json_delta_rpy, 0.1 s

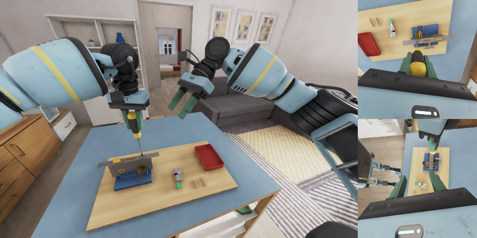R 525 -124 337, -15 65 -74, 97 23 1, 58. L 570 14 278, 1 0 -100, 40 92 0, 29. Base. Camera 195 -27 506, 82 -26 -51, -30 -95 0

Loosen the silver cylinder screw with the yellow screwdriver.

{"left": {"rotation": {"roll": -0.2, "pitch": -0.1, "yaw": 11.8}, "grip": 0.00}}
